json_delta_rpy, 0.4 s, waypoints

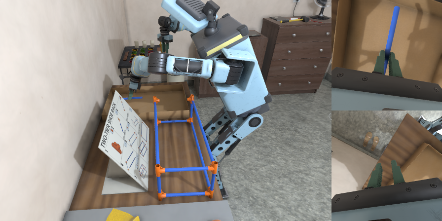R 363 -416 256, 1 0 -100, -73 69 -1, 23. L 600 -26 90, 35 2 -94, 5 -100 0, 11. Base. Camera 363 1169 770, 1 -83 -55, -100 1 -3

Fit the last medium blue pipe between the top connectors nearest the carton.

{"right": {"position": {"x": -0.1, "y": 0.0, "z": -0.1}}, "left": {"position": {"x": 0.0, "y": 0.0, "z": 14.0}, "rotation": {"roll": 0.1, "pitch": 0.1, "yaw": -0.1}, "grip": 0.00}, "base": {"forward": -0.1, "left": 0.1, "turn_left": 0.0}}
